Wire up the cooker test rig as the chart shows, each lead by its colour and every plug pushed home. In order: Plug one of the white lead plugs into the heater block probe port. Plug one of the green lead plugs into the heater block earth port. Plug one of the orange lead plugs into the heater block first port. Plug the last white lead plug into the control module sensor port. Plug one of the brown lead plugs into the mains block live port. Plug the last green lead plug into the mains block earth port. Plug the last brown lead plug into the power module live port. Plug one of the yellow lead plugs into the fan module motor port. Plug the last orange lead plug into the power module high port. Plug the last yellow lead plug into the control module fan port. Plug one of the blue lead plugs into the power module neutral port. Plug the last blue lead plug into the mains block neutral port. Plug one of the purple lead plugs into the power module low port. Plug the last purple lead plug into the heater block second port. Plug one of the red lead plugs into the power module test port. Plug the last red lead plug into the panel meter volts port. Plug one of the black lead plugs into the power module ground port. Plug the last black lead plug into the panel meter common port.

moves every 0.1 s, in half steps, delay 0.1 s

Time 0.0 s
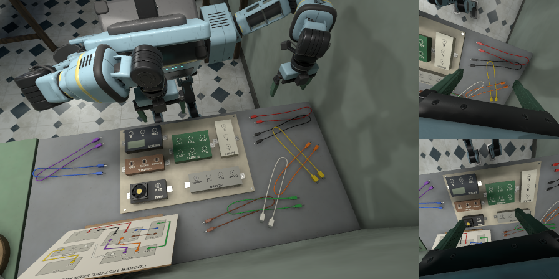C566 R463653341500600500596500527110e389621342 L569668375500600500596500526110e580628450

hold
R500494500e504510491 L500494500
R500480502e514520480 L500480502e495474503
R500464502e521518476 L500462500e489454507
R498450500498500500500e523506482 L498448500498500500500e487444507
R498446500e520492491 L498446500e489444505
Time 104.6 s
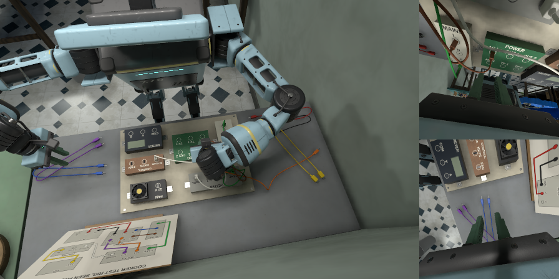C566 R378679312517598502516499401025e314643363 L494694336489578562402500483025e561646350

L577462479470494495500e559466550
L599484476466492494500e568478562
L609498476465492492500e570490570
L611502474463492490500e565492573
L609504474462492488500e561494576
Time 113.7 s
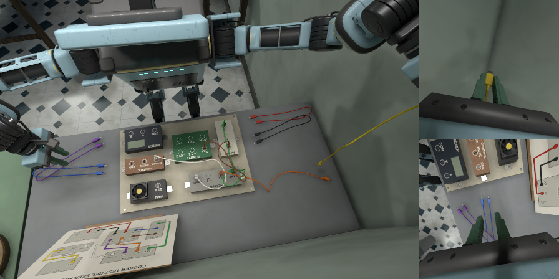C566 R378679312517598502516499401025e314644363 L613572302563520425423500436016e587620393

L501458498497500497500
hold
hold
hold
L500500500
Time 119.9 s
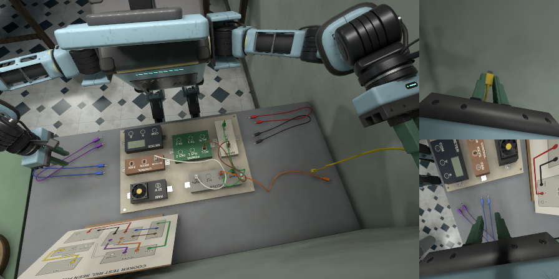C566 R378679312517598502516499401025e314644363 L574574272527518405404500473016e577618376

L435514452500518500500
L444514462500512502500
L449532483504504507500
L450552504510496516500e502506500
L445570517516488523500
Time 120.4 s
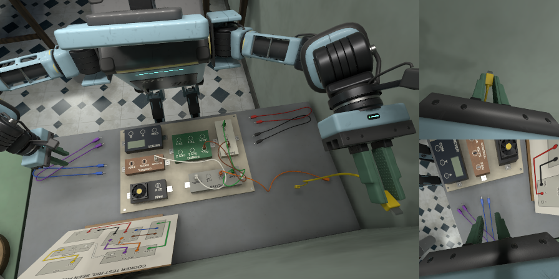C566 R378679312517598502517499401025e314644363 L558582264518522404402495480016e574619370

L435582522521486528500
L427590522523484529500
L427590522524482531500
L427588523524482533500
L428590525525482537500
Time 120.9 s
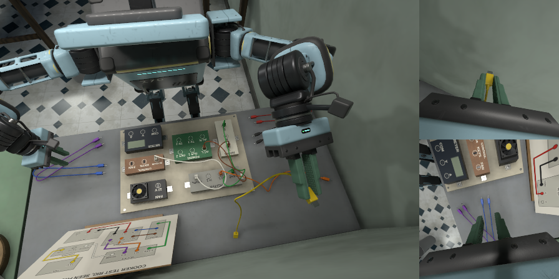C566 R378679312517598502516499401025e314644363 L540605270522547414411474463016e571622365

L424588526525482537500e475506471
L424586524527480537500e473506472
L422584525528480539500
L420586525528480541500
L418584526528480541500
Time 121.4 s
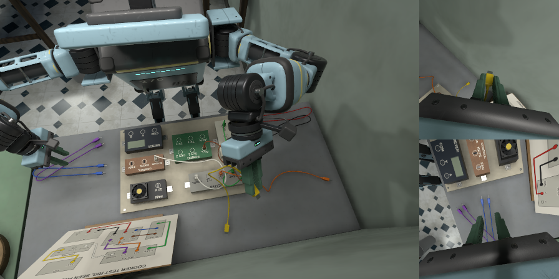C566 R378679312517598502516499401025e314644363 L519629277515573433432458440016e564626357

L418582528530480540500
L416582528530480540500
L416582528528478541500e475536473
L416580526528480541500
L416578526528480541500
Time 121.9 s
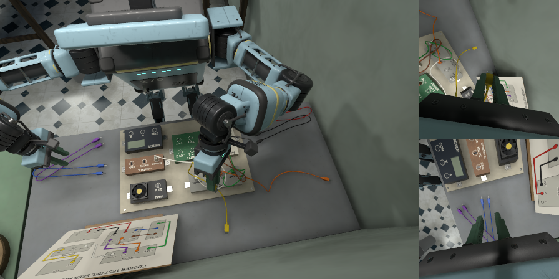C566 R378679312517598502516499401025e314644363 L496651285495590456462457418016e556635349

L416580526528480539500
L414580527528480539500
L414576527526480539500
L414576527525482537500e483562490
L416576526525482535500
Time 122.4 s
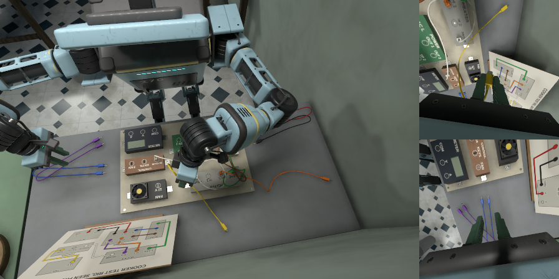C566 R378679312517598502516499401025e314644363 L473672292468592476492472404016e550652344

L416574526524482533500
L417576524522484534500
L421578523520484532500
L429582521520484530500
L443588518519488526500
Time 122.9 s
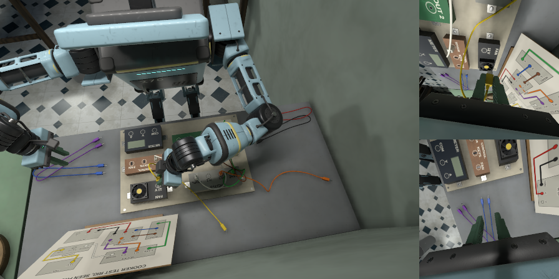C566 R378679312517598502516499401025e314644363 L452692298445583488513494401016e544672344

L467590510512492518500e496562517
L488584503
L500566500
L500546502
L502522500
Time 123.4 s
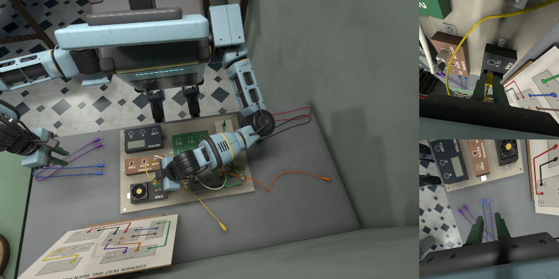C566 R378679312517598502516499401025e314644363 L448712299439578490517500401016e543684348

L502508500
hold
hold
hold
hold
hold
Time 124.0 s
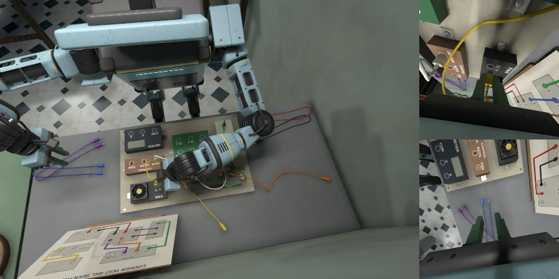C566 R378679312517598502516499401025e314644363 L448713299439579490517500401016e543684348

hold
L500502500
L500506502
L500508502500500502500
L502510501
L502510500
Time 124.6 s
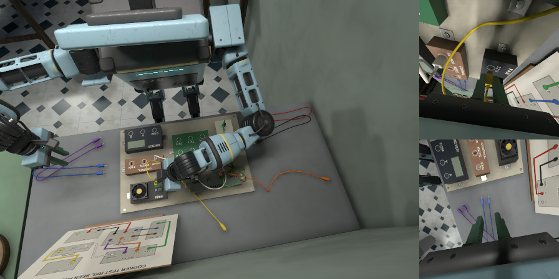C566 R378679312517598502516499401025e314644363 L448714300438578490517501401016e544685349

L500510500
L500508500
L500508500
L500510500
L500512500
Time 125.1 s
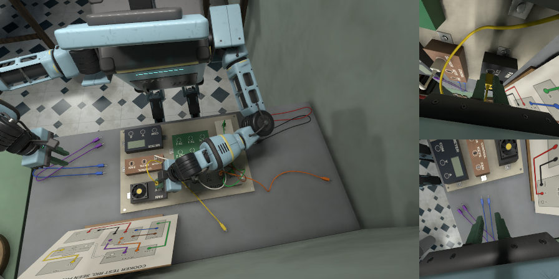C566 R378679312517598502516499401025e314644363 L448716300438578490517500401016e544686349

L500514500
L500518500
L500520500
L500522500
L500526500
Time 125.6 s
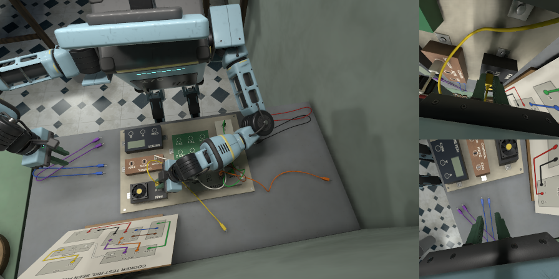C566 R378679312517598502516499401025e314644363 L448717299437577489517500401016e544687350

L500528502
L500528502
L500528502
hold
L500502498500500500500
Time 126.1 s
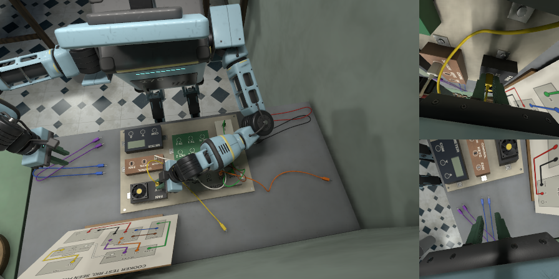C566 R378679312517598502516499401025e314644363 L448718299437577489517500401016e544688350

L500502500501500498500
hold
hold
hold
hold
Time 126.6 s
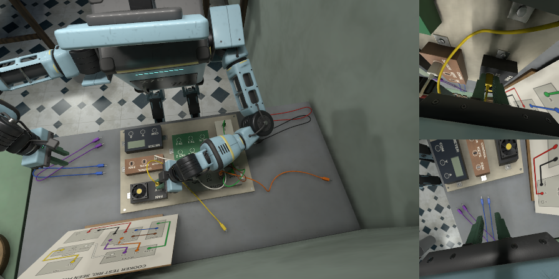C566 R378679312517598502516499401025e314644363 L448718299437577489517500401016e544688350

L500502500501500498510
L500502502501500496509
hold
L500500500500500500500
L500498500
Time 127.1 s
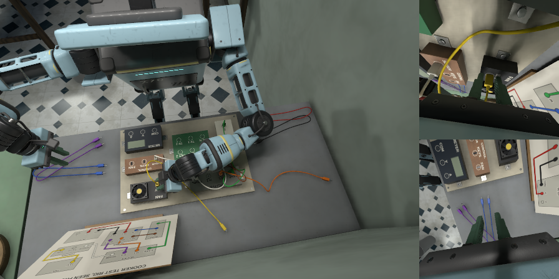C566 R378679312517598502516499401025e314644363 L448718300439578490517500401025e544687350

L508484500
L517466502
L532440505
L541418507
L543406506499500496500
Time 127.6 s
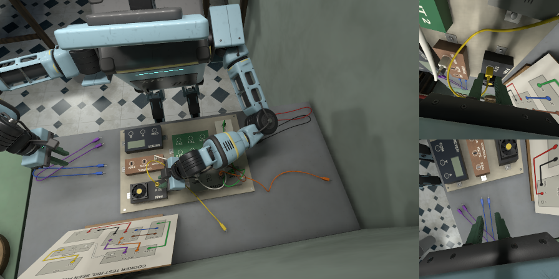C566 R378679312517598502517499401025e314644363 L454706301438578489517500401025e549682350

L539406507500502492521
L544414504501504485500e520434487
L554432503499504480500
L579460504498506476500
L600486507498506476500
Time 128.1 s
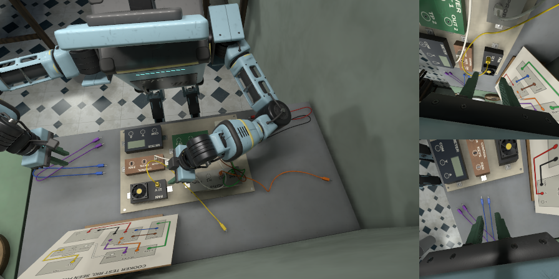C566 R378679312517598502516499401025e314644363 L469687302450586490513496401046e556667348

L612500506500506473500
L611502507499506471500
L611502507499508471500e544470529
L612502506499508469500
L614502506499508469500
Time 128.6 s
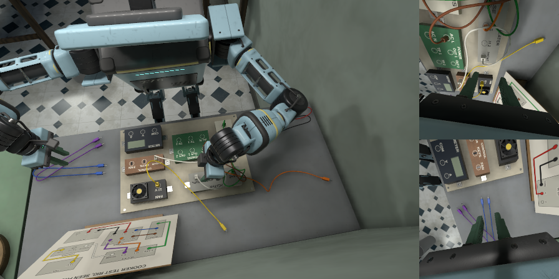C566 R378679312517598502516499401025e314644363 L499687304473596491506492400046e568660356

L612504506499508469500
L612502506498508467500
L612500506496506466500
L612500506496506466500e536474539
L612502506498508467500e534462539
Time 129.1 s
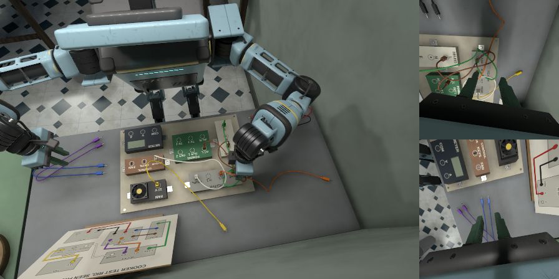C566 R378679312517598502516499401025e314644363 L529688306502599489496489401046e578655366

L614506506498508467500e533470542
L612512506498508466500e531488542
L611518507498508466500e526500539
L610524505498508467500e523504538
L608528505496508468500e525504543
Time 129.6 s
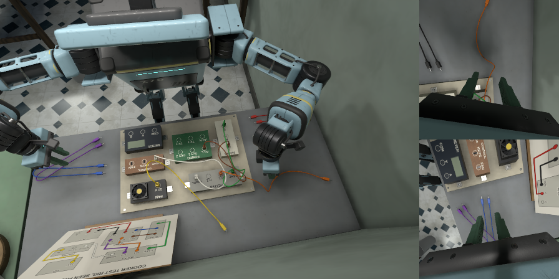C566 R378679312517598502516499401025e314644363 L559691307531594486486490401046e586652377

L606532506496508468500
L604534506496506468500
L604536506499506469500
L602534504499508469500
L602534504497508470500
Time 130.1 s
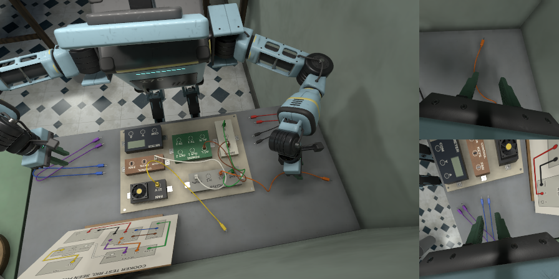C566 R378679312517598502516499401025e314644363 L588700308555582482477494403046e591655387

L602534504497506472500
L602536504498506474500
L597542503496506474500
L589548503496506476500
L571558504497506480500
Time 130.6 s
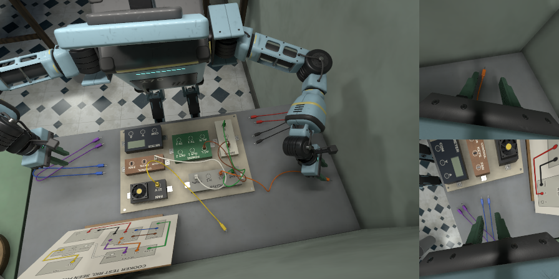C566 R378679312517598502516499401025e314644363 L614711309572566477471498404046e594659395

L550562502499504486500
L527558500498502492500
L508544498
L500526500
L500508500500500500500
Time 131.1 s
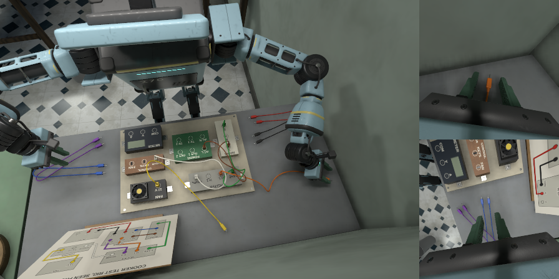C566 R378679312517598502516499401025e314644363 L621724310576560475469499405046e593664394

hold
hold
L500502500500500500479
L500504498
L499508496500498500500
L501508496500496500500
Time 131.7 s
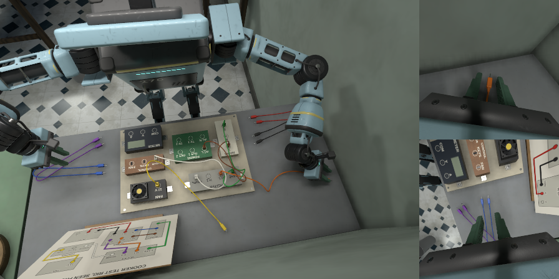C566 R378679312517598502516499401025e314644363 L622724309576560475469500405025e592664394

L501510496500494500500
L501510498
L500510498500496500500
L500510498
L500510498500498500500
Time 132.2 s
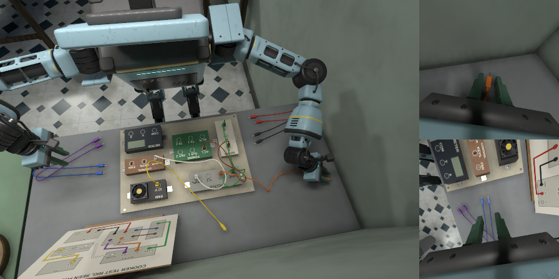C566 R378679312517598502516499401025e314644363 L622727309577560478473500404025e591666391

L500510500
L500510500
L500510500
L500510500
L500510500
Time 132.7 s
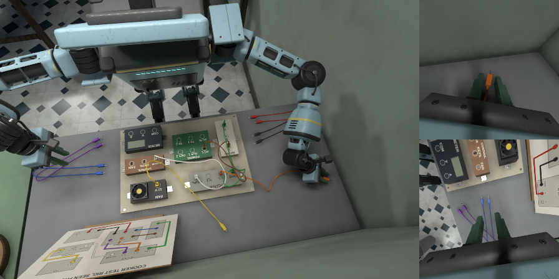C566 R378679312517598502516499401025e314643363 L622730308577560479474500404025e591667390

L500500500
hold
hold
hold
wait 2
L500500500500500500475
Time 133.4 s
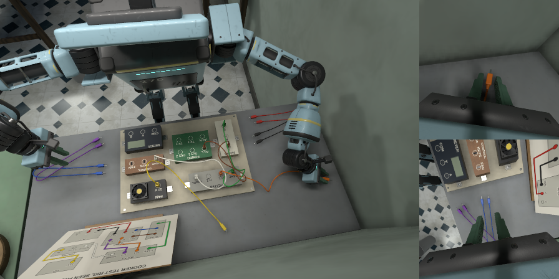C566 R378679312517598502516499401025e314644363 L622730308577560479474500404025e591667390

hold
hold
hold
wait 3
L500490500
L500472500
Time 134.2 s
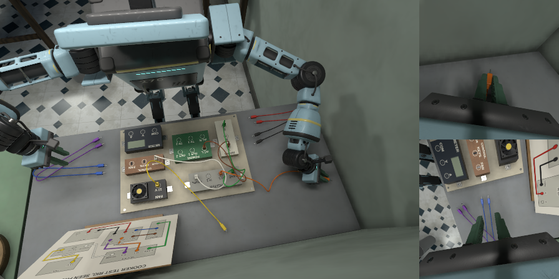C566 R378679312517598502516499401025e314644363 L622730308577560479474500404011e591667390

L500454500
L500444500
L502454500
hold
hold
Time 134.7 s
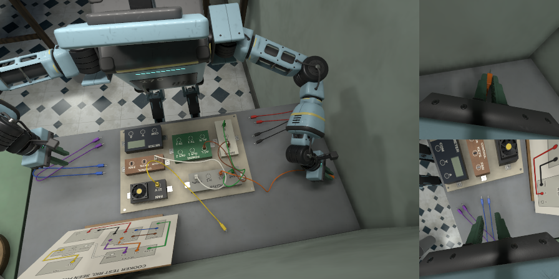C566 R378679312517598502516499401025e314643363 L622719308577560479473500404011e592663393

L500500500
hold
L480492503505502503500
L452480507510508508500
L425466512515512513500
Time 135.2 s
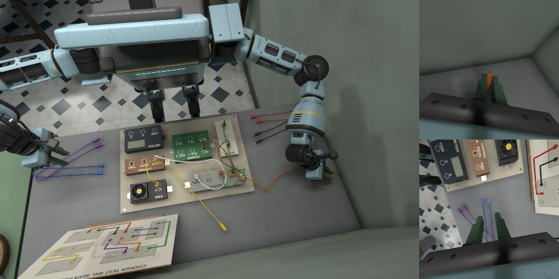C566 R378679312517598502516500401025e314644363 L617717309575563479471502404011e593662393

L409460516522516515500
L399456516527518518500
L397456516527520520500e499474488
L395456517529522520500
L393456517532522521500
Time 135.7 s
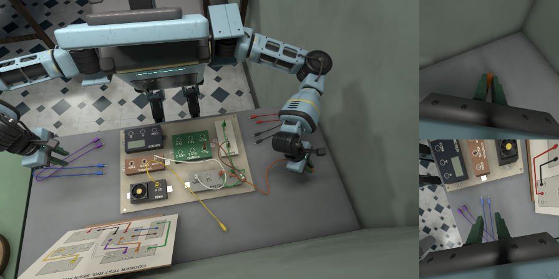C566 R378679312517598502516500401025e314644363 L591705314560578483453517414011e593657392

L393456517532522523500
L394456519532522523500
L394456521534524523500e482474457
L392456520534526523500e476458450
L390460520535526525500e471442449
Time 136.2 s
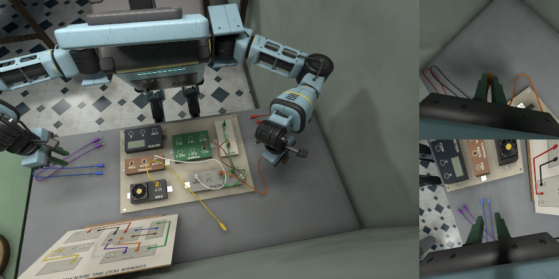C566 R378679312517598502516499401025e314643363 L563693319541591496431528434011e588650381

L388470523535526525500e468438450
L386476523535524525500e461438448
Re500498502 L384484523535524525500e452442446
L382490524535524525500e448448447
L382496524535524525500e443466444
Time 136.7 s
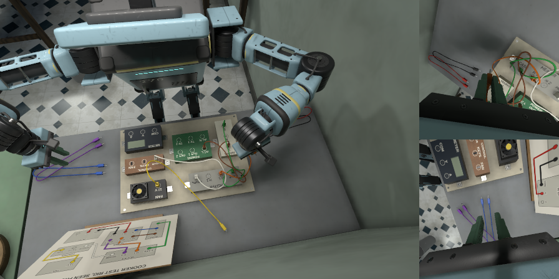C566 R378679312517598502516500401025e314643363 L533688326523596519412528462011e577635367

L384496523533524525500e439472445
L384500523532524523500e437490443
L384498523532524521500e435504444
L385500525530522522500e431514444
L387502525527520520500e427524445
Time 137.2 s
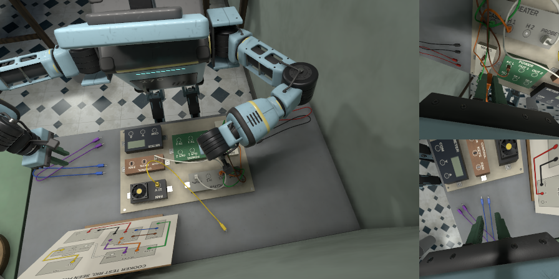C566 R378679312517598502516500401025e314643363 L502687332511590543402517490011e560633352

L389510525527520520500e424532448
L406534520527520518500e432546457
L432564516525518517500e445560466
L461582509517512512500e469562481
L487588505508506506500e483554490
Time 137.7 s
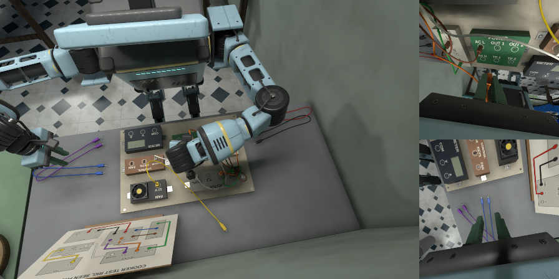C566 R378679312517598502516499401025e314643363 L480699337506579561400502508011e543646341

L499574502
L500554500
L500532500
L502512500
hold
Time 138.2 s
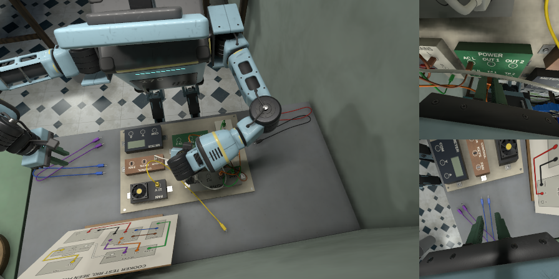C566 R378679312517598502516499401025e314643363 L480711337506579561400501509011e542653341

L500500500
hold
L500502500500500502500
L500506500
L500510500
L500510500
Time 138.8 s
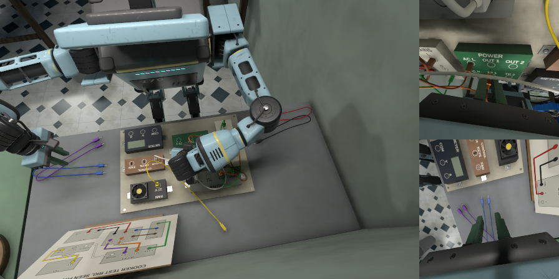C566 R378679312517598502516499401025e314643363 L480712337505579562400500509011e543654341

L500510500
L500510500500500502500
L500510500
L500508500
L500508500
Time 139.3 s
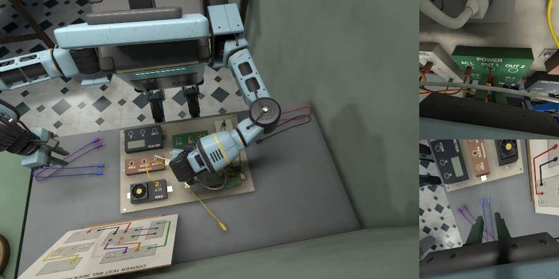C566 R378679312517598502516499401025e314643363 L480715337505579562400499509011e543656341

L500510500
L500512502
L500514502
L500514502
L500514502
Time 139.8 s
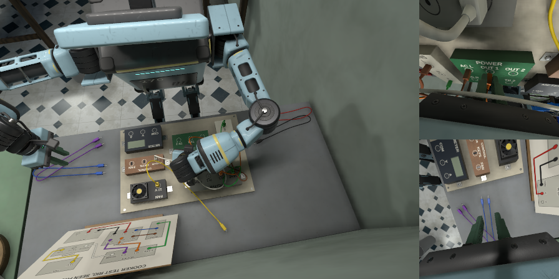C566 R378679312517598502516499401025e314643363 L480717337505578562400499509011e542657341

L500516502e498500499
L500518502
L500520502
L500518502
L500522502
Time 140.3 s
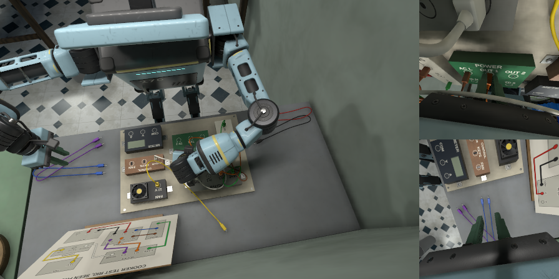C566 R378679312517598502516499401025e314643363 L480718337505578562400499509011e542657341

L500500500500500500500
hold
L500500500498500500500
hold
hold
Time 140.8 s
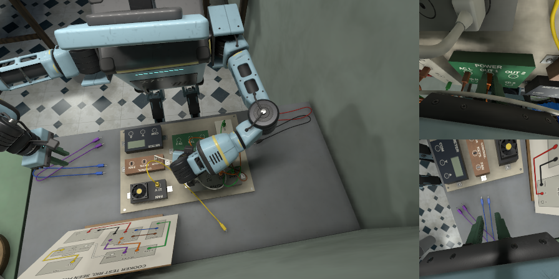C566 R378679312517598502516499401025e314643363 L480718337505578562400499509011e542657341

hold
L500500502500500500514
hold
hold
hold
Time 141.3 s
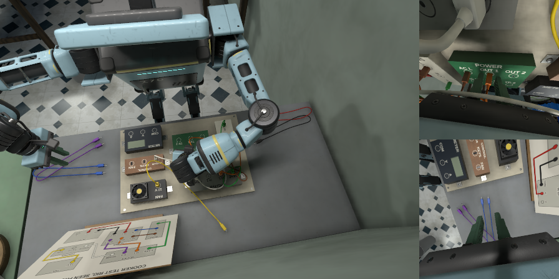C566 R378679312517598502516499401025e314643363 L480718337505578562400499509025e542657341

R506502499500500500521 L500498498
R532508488501504496500 L499482494
R562516477501508494500 L499460486
R587520469502512491500 L498432476e493458496
R599520466501514487500 L497410472
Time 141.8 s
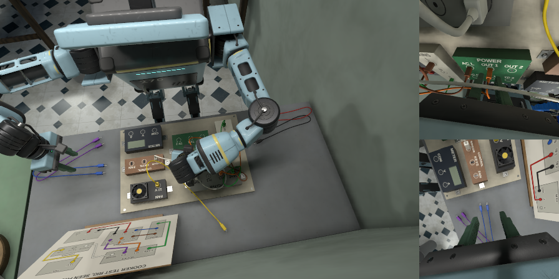C566 R390682308521598502511500401046e319642355 L480710334505578562400499509025e541652340

R602516463501516485500e547486437 L496396474
R604514463499516486500 L506400482498496499500
R606510462499516486500 L536420496490486492500
R606508462500518484500 L569444506483474488500e577450539
R608504462498518482500 L591466511478466485500e597454553
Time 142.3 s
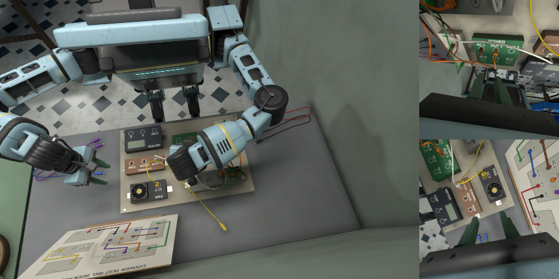C566 R418685298534594499496500400046e333640338 L487687331503583556400504499025e549638344

R608504460496518482500 L600484513475464483500e600466565
R606504460496520482500 L604494514473462484500e595474572
R606504460498520482500 L604496512473460482500e591480579
R606504460496520482500 L601496511473458482500e582482583
R605504458494520483500 L599494511471460482500
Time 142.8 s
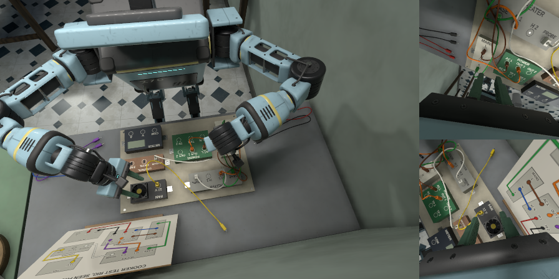C566 R446687288547588490479500402046e350640326 L514685334500594534409515461025e574631364

R605504458494520483500e572498466 L599494511471460480500
R605502458494520483500 L601494511473460480500
R605502457494520483500 L603494510473458482500
R605504458494520483500 L604494512473458482500e546510590
R605506465492520485500 L606492514473460480500
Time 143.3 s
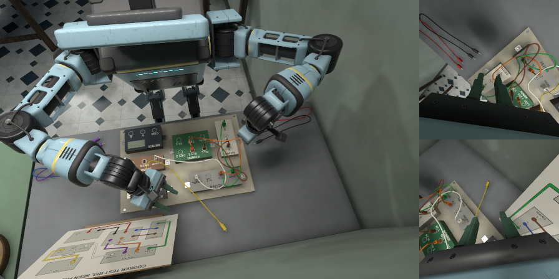C566 R475688277556579477461501408046e371642318 L542683337508599510434513426025e589633388

R604512471490520486500 L606492514473462482500
R598530479490518486500 L604494514475466483500
R590546483492518485500 L598492514478470485500
R580560473492518485500 L583494511483474488500
R571568461491518488500 L564494509487482491500
